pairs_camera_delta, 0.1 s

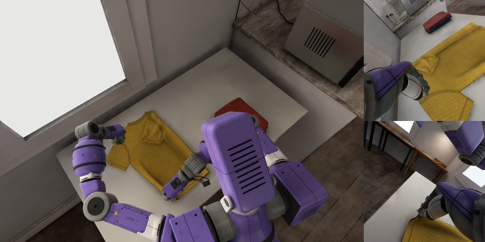R -43 340 1035, -13 59 80, -79 42 -44, 0, tips 14 42 125, 22 48 125, 9 53 127, -12 47 122. L -295 100 1107, -7 55 83, -72 55 -43, 0, tips 14 -42 124, 22 -51 126, 4 -50 125, -12 -51 122. Base. Camera 1114, -1 -50 -87

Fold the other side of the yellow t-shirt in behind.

R: position x=+0 y=+0 z=+0 thumb thumb_x=+5 thumb_y=+34 thumb_z=-17 index index_x=-3 index_y=-19 index_z=-10 middle middle_x=-3 middle_y=-14 middle_z=-7 ring ring_x=+0 ring_y=+0 ring_z=+0 | L: position x=-2 y=+3 z=+1 grip=+1 thumb thumb_x=+1 thumb_y=-3 thumb_z=-1 index index_x=-1 index_y=+1 index_z=-1 middle middle_x=+0 middle_y=+1 middle_z=+0 ring ring_x=+0 ring_y=+0 ring_z=+0 | base forward=+0 left=+0 turn_left=+0.0
